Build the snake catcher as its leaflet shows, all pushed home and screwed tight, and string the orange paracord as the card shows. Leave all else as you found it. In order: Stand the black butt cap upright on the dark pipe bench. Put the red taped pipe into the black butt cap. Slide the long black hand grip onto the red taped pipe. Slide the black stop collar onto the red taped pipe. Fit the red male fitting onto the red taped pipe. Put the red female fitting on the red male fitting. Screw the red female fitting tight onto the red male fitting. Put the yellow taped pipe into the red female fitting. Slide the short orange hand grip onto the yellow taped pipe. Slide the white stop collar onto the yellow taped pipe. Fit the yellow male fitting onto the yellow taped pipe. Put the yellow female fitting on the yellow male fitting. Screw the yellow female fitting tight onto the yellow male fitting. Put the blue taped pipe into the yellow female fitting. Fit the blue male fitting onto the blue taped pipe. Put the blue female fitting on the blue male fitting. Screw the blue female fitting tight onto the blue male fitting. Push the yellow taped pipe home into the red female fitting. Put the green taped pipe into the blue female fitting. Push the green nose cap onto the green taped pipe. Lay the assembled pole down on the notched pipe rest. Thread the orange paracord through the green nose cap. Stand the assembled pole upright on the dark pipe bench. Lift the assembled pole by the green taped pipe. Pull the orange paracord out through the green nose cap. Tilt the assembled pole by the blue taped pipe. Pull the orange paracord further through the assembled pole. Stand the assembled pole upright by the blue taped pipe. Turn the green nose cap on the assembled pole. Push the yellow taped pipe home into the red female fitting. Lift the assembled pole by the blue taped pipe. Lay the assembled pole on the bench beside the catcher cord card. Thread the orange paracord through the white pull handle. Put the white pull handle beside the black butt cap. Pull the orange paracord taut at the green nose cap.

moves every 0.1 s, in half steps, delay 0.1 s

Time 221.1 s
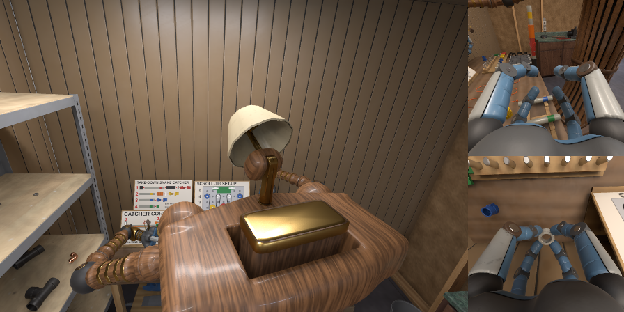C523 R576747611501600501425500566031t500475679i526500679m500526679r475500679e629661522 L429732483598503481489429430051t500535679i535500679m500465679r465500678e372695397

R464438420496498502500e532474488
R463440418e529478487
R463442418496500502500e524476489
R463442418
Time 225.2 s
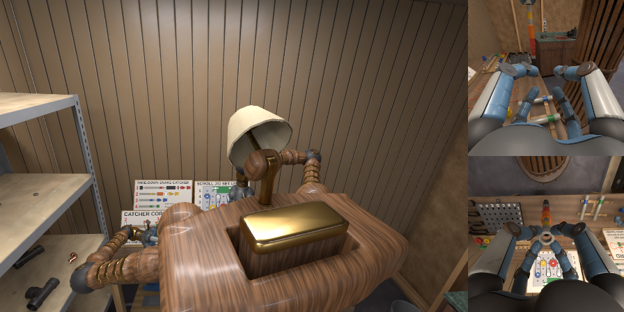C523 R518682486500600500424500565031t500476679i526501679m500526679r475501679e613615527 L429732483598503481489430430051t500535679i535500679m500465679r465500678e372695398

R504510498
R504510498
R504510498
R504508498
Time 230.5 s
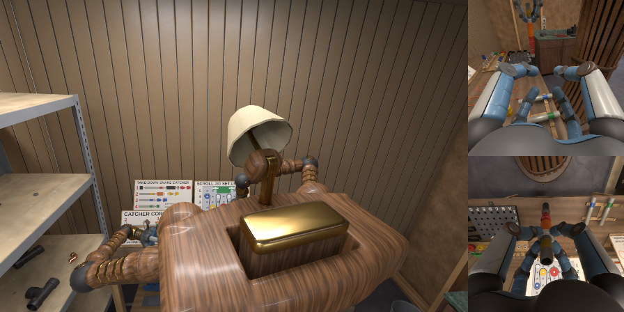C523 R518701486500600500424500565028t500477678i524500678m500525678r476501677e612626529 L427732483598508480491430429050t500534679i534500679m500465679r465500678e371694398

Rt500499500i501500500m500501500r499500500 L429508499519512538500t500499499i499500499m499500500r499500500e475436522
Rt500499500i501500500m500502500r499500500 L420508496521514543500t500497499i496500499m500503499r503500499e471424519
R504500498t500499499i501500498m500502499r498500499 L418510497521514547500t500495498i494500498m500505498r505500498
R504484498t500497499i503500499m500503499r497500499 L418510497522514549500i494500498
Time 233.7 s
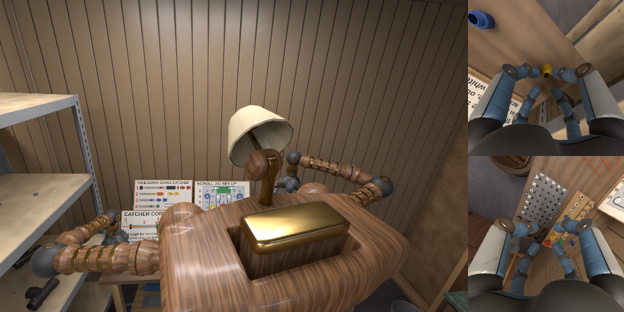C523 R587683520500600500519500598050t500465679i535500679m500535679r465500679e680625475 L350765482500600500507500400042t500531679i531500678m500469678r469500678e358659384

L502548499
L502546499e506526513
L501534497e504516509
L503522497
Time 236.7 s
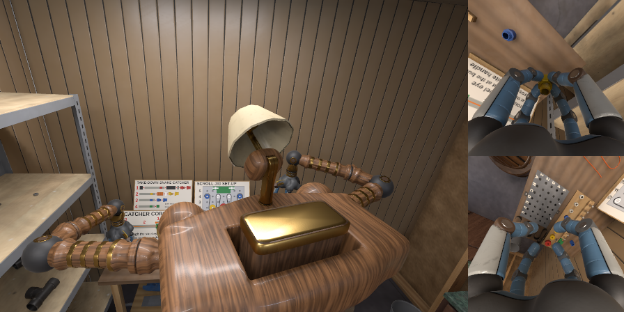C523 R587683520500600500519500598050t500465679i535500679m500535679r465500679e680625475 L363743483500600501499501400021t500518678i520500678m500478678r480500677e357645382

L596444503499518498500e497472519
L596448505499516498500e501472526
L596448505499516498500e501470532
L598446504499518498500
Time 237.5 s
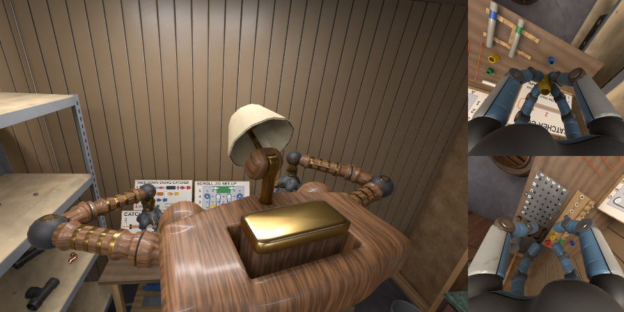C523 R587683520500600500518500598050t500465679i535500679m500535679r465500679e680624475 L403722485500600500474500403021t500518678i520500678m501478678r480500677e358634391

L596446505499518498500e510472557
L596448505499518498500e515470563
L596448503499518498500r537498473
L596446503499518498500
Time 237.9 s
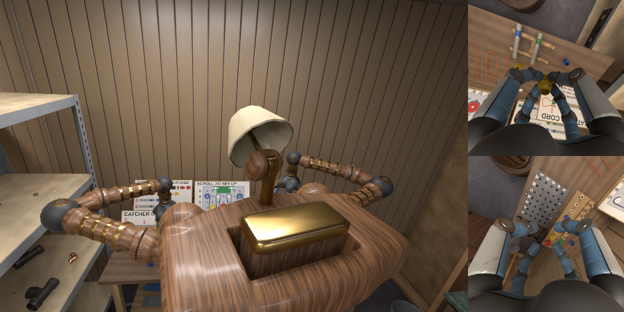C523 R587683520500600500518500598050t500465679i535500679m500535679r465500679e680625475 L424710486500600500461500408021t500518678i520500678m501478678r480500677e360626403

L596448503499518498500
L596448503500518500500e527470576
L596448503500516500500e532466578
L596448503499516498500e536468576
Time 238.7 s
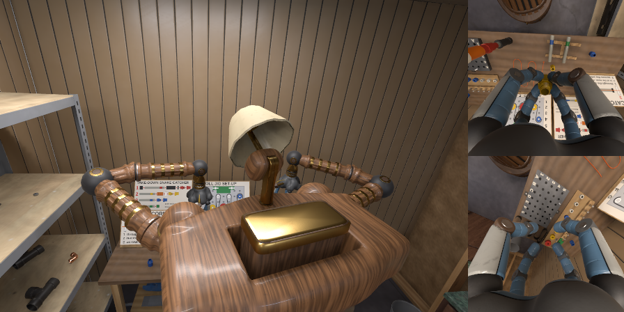C523 R587683520500600500518500598050t500465679i535500679m500535679r465500679e680625475 L467687488499600500438500421021t500518678i520500678m501478678r480500677e375612435

L595452502499518498500i460500470m499540471r537497473e560474572
L597458503499518498500e568476573
L600466504501518497500e572482573
L602478503502518499500e576488573
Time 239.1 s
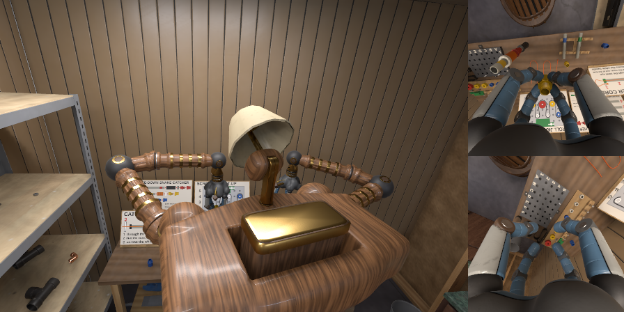C523 R587683520500600500519500598050t500465679i535500679m500535679r465500679e680624475 L492676489500600500427500432021t500518678i520500678m501478678r480499677e394603456

L602488503502516499500e581520582
L599498502499516498500e576544582
L587508503499514498500
L559518500502510499500
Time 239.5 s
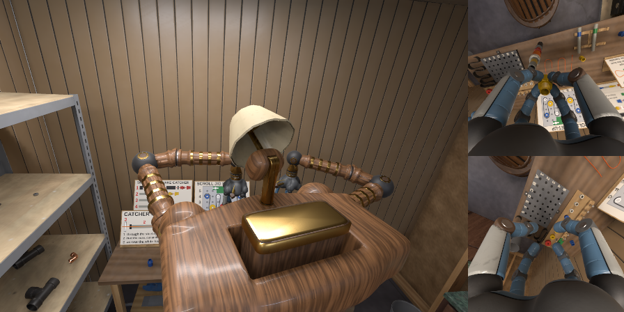C523 R587683520500600500519500598050t500465679i535500679m500535679r465500679e680624475 L512675490500600499420499441021t500518678i520500678m501478678r480499677e408607469

L531522497
L509514496501502497500
hold
hold
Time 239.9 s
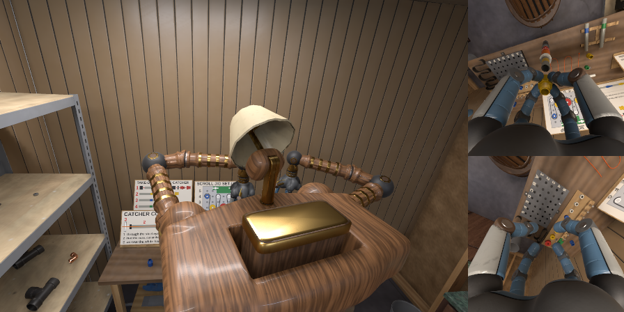C523 R587683520500600500518500598050t500465679i535500679m500535679r465500679e680624475 L519679490500600500417500444021t500518678i520500678m501478678r480499677e416610475

hold
Lt501474483i460499470r537499473
hold
hold
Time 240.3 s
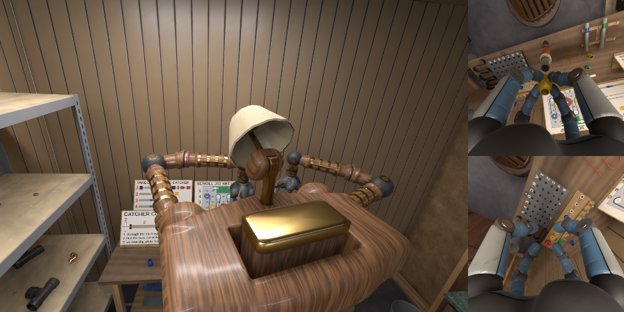C523 R587683520500600500518500598050t500465679i535500679m500535679r465500679e680624475 L519679491500600500417500444021t500518678i520500678m500478678r480499677e415610475

L496500495
hold
hold
L498498496
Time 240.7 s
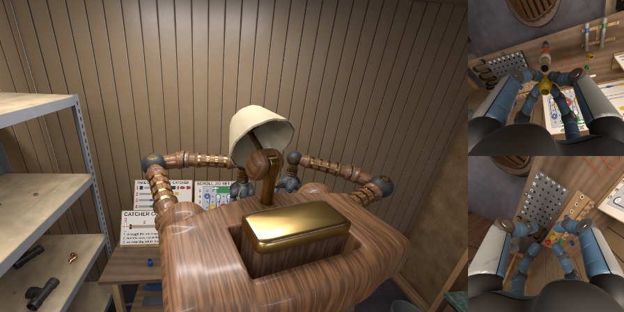C523 R587683520500600500518500598050t500465679i535500679m500535679r465500679e680624475 L518679490500600500417500444021t500518678i520499678m500478678r480500677e415610475

hold
L498500495
L498502490
L497504488
L497504488
L498504486
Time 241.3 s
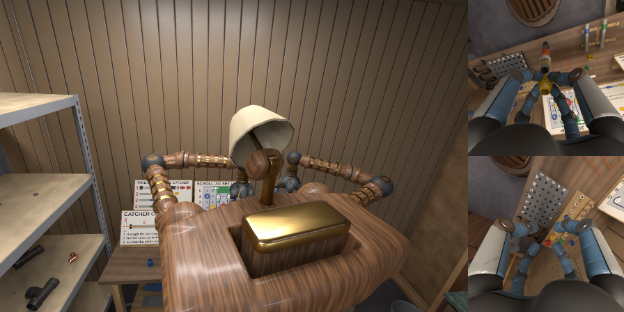C523 R587683520500600500518500598050t500465679i535500679m500535679r465500679e680624475 L518680489500600500418500443021t500518678i520499678m500478678r480500677e415610475

L498506486
L499506487
L497504488
L498504490
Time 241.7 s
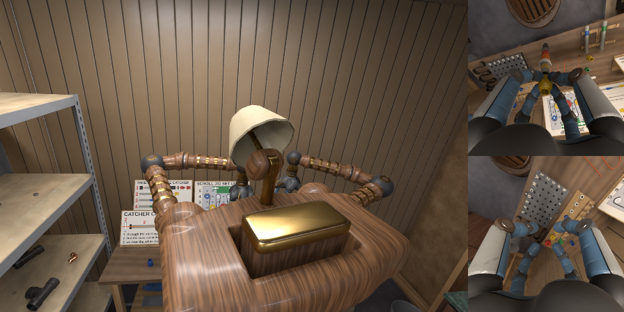C523 R587683520500600500518500598050t500465679i535500679m500535679r465500679e680624475 L518681487500600500417500443021t500518678i520499678m500478678r480500677e414611475

L499508494t501474483i460500470r537497473
L500510496
L498510496
L498510496
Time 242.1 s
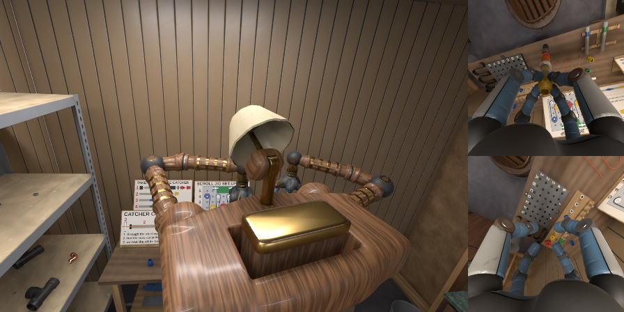C523 R587683520500600500518500598050t500465679i535500679m500535679r465500679e680624475 L518683486500600500418500443021t500518678i520500678m500478678r479499677e414612475

L498514496t501475484
L497518497
L497522497t500473482i462501472r537501473e501506502
L497526497
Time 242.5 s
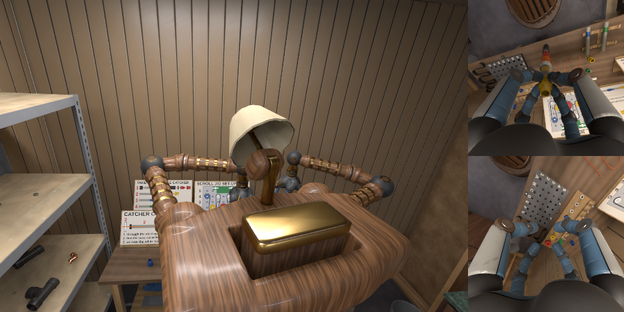C523 R587683520500600500518500598050t500465679i535500679m500535679r465500679e680624475 L518684486500600500417500444021t500518677i520499677m500477678r479499677e414613475

L497528497
L497498499
hold
hold
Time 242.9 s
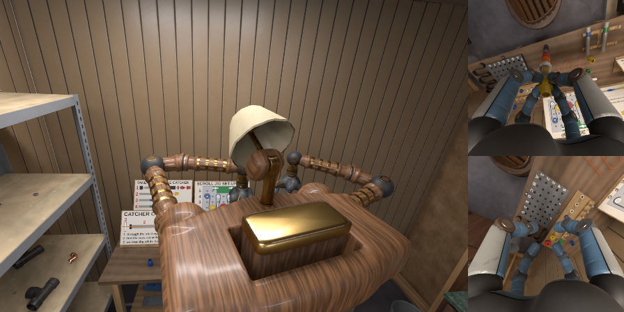C523 R587683520500600500518500598050t500465679i535500679m500535679r465500679e680625475 L518683486500600499417500444021t500517677i519498677m498477678r479501678e414612475

hold
hold
hold
hold
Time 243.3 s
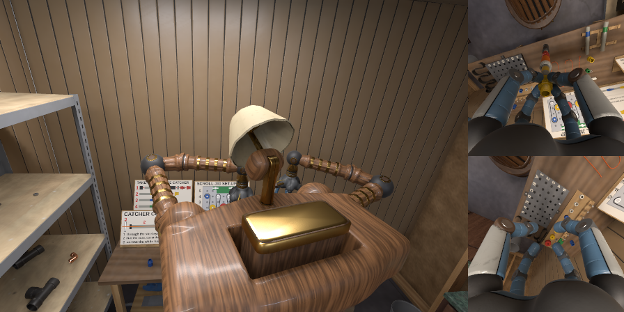C523 R587683520500600500518500598050t500465679i535500679m500535679r465500679e680624475 L518684486500600500417500444021t500517677i519498677m498477678r479501678e414612475

L498496495
L498488495
L500484504
L501484513i462502472m502540472
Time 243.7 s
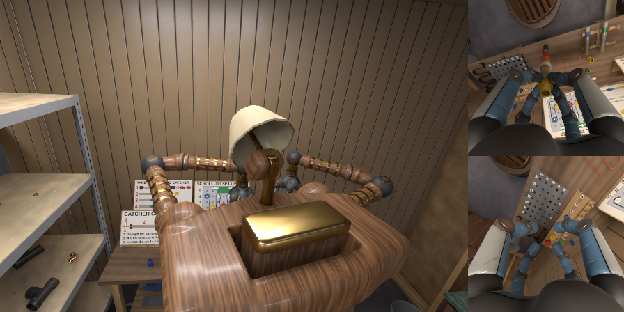C523 R587683520500600500518500598050t500465679i535500679m500535679r465500679e680624475 L518683486500600500417500444021t500518677i519498677m498477678r479501678e414611475

L502488514
L502494514
hold
hold
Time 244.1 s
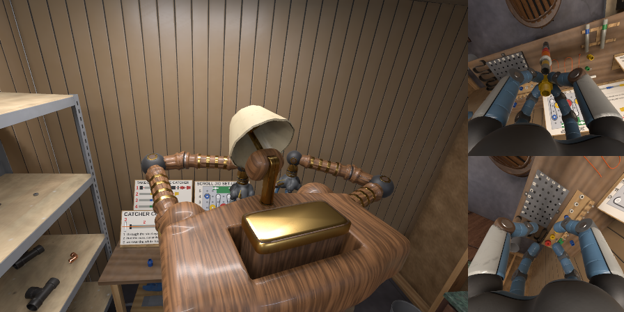C523 R587683520500600500518500598050t500465679i535500679m500535679r465500679e680624475 L519680490500600500417500444021t500518677i519498677m498477678r479501678e415611475

L497498497
hold
hold
hold
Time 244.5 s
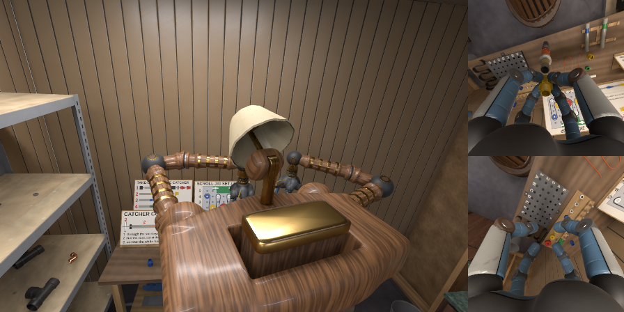C523 R587683520500600500518500598050t500465679i535500679m500535679r465500679e680624475 L518680490500600500417500444021t500518677i519498677m498477678r479501678e415611475

L499500494
L498502490
L496504486
L496504486
L498502486
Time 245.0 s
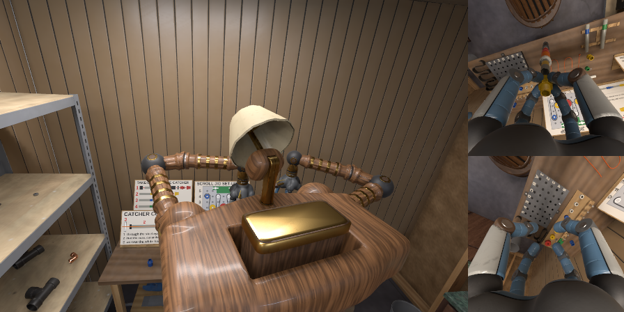C523 R587683520500600500518500598050t500465679i535500679m500535679r465500679e680624475 L518681489500600500417500443021t500518677i519498677m498477678r479501678e415611475

L498502486e499496498
L498502486
L496502486
L498504490
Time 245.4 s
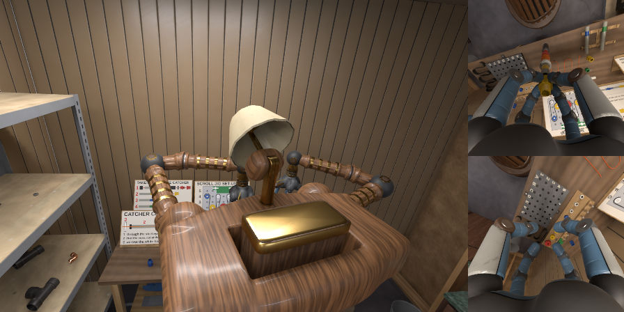C523 R587683520500600500518500598050t500465679i535500679m500535679r465500679e680624475 L518682486500600500418500443021t500518677i519498677m498477678r479501678e414610475

L499508494i461502471r537498474
L498510496
L498510496
L498510496
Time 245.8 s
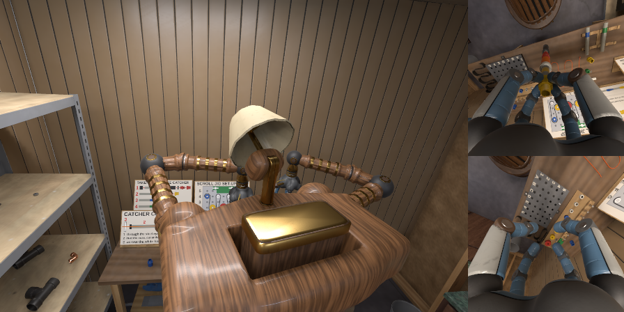C523 R587683520500600500518500598050t500465679i535500679m500535679r465500679e680624475 L518684486500600500417500443021t500518677i519498677m498477678r479501678e414611475

L498510496
L498510496
L498510496
L498510496
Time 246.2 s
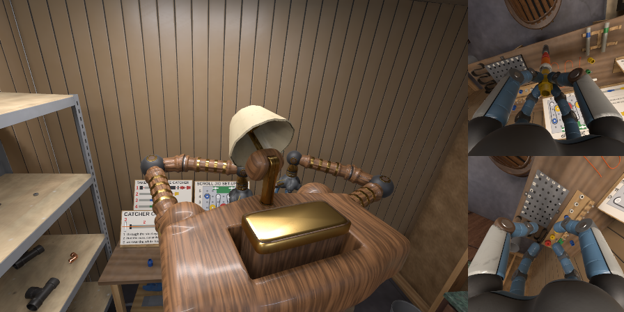C523 R587683520500600500518500598050t500465679i535500679m500535679r465500679e680624475 L518686486500600500417500444021t500518677i519498677m498477678r479501678e414613475

L498510496
L498512496
L498512496
L498516496i461502470m502539473
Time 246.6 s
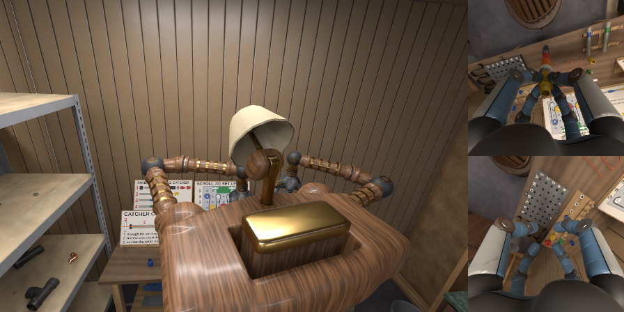C523 R587683520500600500518500598050t500465679i535500679m500535679r465500679e680624475 L518688486500600500417500444021t500518677i519498677m498477678r479501678e414614476

L498520496
L497522497i463502472m502540471r538499472
L497526497
L497500499500500500500
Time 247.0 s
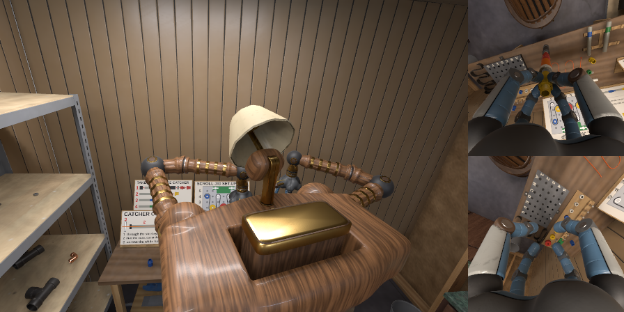C523 R587683520500600500518500598050t500465679i535500679m500535679r465500679e680624475 L518689486500600501417501444021t500518677i519499677m499477678r479502677e414615476

L497498497
hold
hold
hold
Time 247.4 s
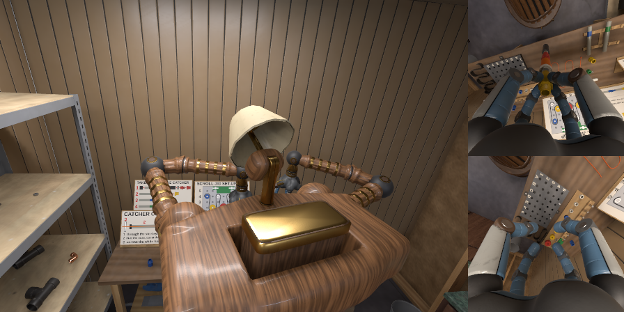C523 R587683520500600500518500598050t500465679i535500679m500535679r465500679e680625475 L518688486500600501417501444021t500518678i519499677m499478677r479502677e414615476

hold
L498498496
hold
hold
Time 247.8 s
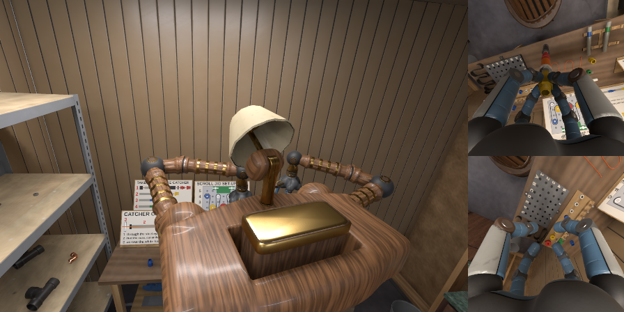C523 R587683520500600500519500598050t500465679i535500679m500535679r465500679e680624475 L518688486500600501417501444021t500518678i519499677m499478678r479502677e414615476

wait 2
Rt500501500i498500500m500498500r503500499 L498500496t500484491i477500487m501524487r522499487
Rt500507497i489500496m500489496r512500495 L498502496t500498499i498500499m500503499r502500499
Rt500501500i498500499m500498499r503500499 Lt500501500i501500500m500499500r499500500
Rt500507497i489500495m500489495r511500495 Lt500501500m500499500r499500500
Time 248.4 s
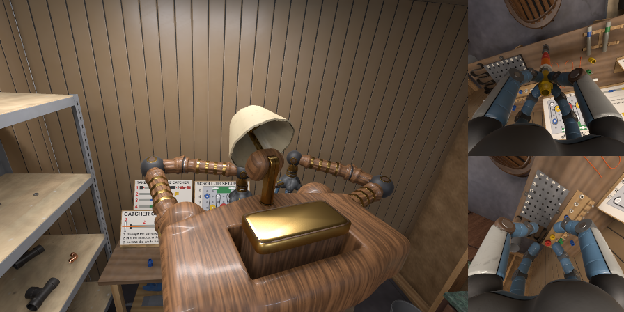C523 R587683520500600500518500598046t500467678i532500678m500532678r468500678e680624475 L518688486500600501417501444022t500519678i520499678m499477678r478502678e414615476

Rt500498502i504500502m500505502r495500503 Lt500502499i501500499m500499499r499500499
Rt500501500i498500500m500498500r502500500 Lt500502499i502500499m500498499r498500499
Rt500497502i506500503m500507503r493500503 Lt500510500i509501500m501492500r492500500
Rt500498501 Lt500514501i515501501m501486501r486499501
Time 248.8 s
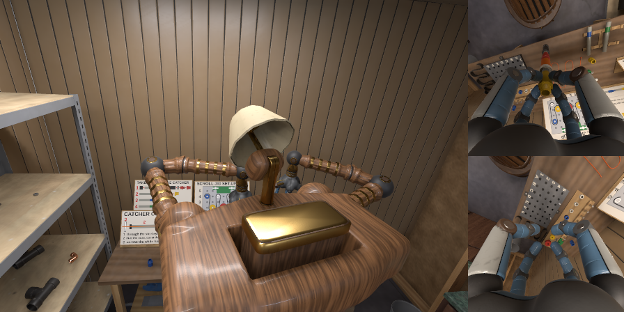C523 R587683520500600500518500598040t500469678i529500677m500529677r472500677e680624475 L518688486500600501417501444028t500522678i523499677m499474678r476502677e414615476

Lt500511501i512501502m501490501r490499502
Ri502500501 Li506500502m501496501r495499502
Li501500501r500499501
hold
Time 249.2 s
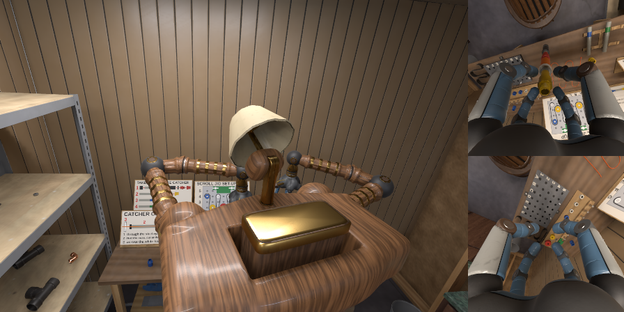C523 R587683520500600500518500598046t500467679i532500679m500533678r468500678e680624475 L518688486500600501417501444051t500534679i535500679m500464679r465501679e414615476

Lm500501500
hold
R492502497500496500500
R480508500500488500500
R462516504500476500500 L498490496
R442524508500464500500 L498474496
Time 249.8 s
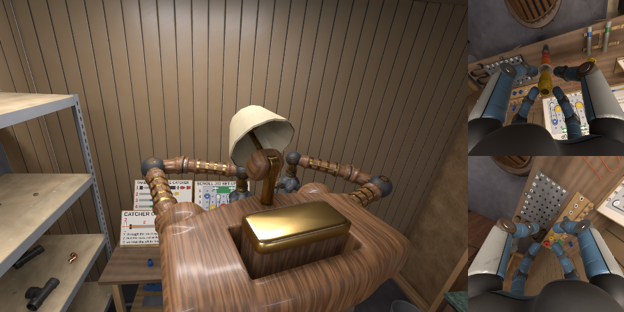C523 R585684520500600500514500599046t500467679i533500679m500533678r468500678e679625477 L518688485500600501417501444050t500534679i535500679m500465679r465500679e414615476

R431530511502456499500 L495452498
R423534510502452499500 L486430498
R421534509500450500500e441524574 L467426495498500501500e474464472
R421534509501450502500e441524568 L431446493
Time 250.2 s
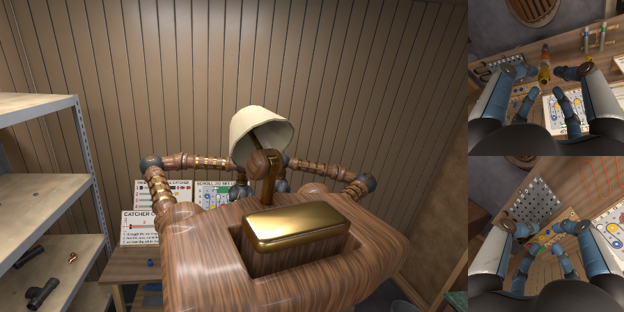C523 R571691523500600500482500598046t500467679i533500679m500533678r468500678e669630493 L517678486500600501417501444050t500534679i535500679m500465679r465500679e413611474

R419532510503450501500e433524567 L406470491
R417534511503448501500e430526564 L393488491
R420536512500448500500 L391498492
R422536513500450500500 L394502493
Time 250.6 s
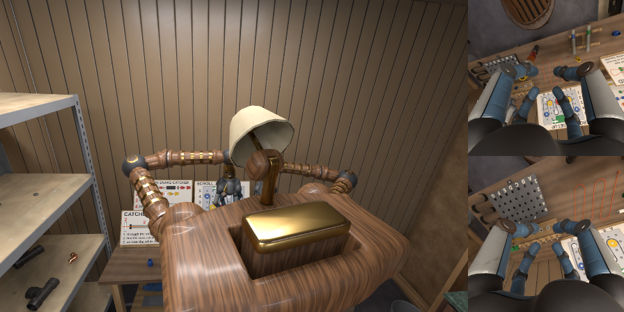C523 R553699526500600500445500584046t500467679i533500679m500533678r468500678e655635508 L498670485500600500417501444050t500534679i535500679m500465679r465500679e397609461

R424534512501450502500 L397504491
R423534510501450502500 L397506491e430530422
R423534510503450501500 L397510491e435530417
R421534509503450501500 L395514490e441534417
